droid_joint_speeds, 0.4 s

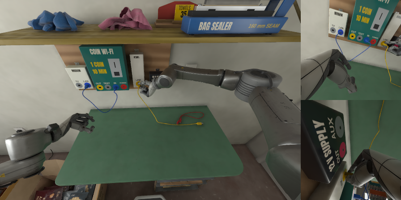R joints 77 46 -75 88 -99 37 9, 712 33 278, 61 79 -10, -6 -8 -100, 1, tips 16 37 134, 17 59 136, 7 49 67, -11 47 60. L joints -6 84 -30 140 3 -30 129, 472 271 211, 24 -71 -67, -95 -32 0, 14, tips 16 -29 122, 18 -73 123, 7 -47 80, -11 -43 71. Torso joints 786. Base. Head -3 42. Camera 131 -3 672, 74 -4 -67, -5 -100 0

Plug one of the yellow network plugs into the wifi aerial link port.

[0.00, 0.00, 0.00, 0.00, 0.00, 0.00, -0.01, 1.00, 0.000, 0.000, 0.000, 0.000, 0.000, 0.000, 0.000, 0.000, 0.000, 0.000, 0.000, 0.000, 0.01, 0.00, -0.01, 0.00, 0.01, 0.00, 0.00, 0.86, 0.000, 0.000, 0.000, 0.000, 0.000, 0.000, 0.000, 0.000, 0.000, 0.000, 0.000, 0.000, 0.000, 0.000, 0.000, 0.000, 0.00, 0.00]
